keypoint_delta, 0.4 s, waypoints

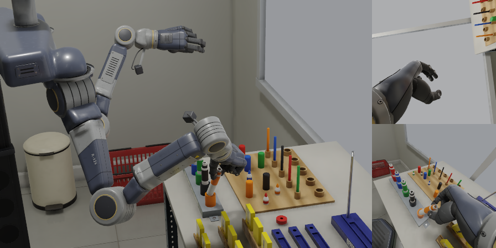R 57 780 1415, -27 91 30, 75 0 66, 5, tips 15 32 124, 16 60 125, 7 45 62, -10 43 56, -22 42 51. L 10 582 1900, 69 41 59, -72 34 61, 33, tips 15 -22 124, 24 -71 125, 6 -71 125, -10 -40 66, -21 -39 59. Base. Camera 905, -2 41 91, 100 4 0

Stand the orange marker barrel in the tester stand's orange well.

R484492518524511482516511476t501512497i502488496m500500500r500500500l500500500 L500500500503498497497501503t500500500i500500500m500500500r500500500l500500500 B500500500
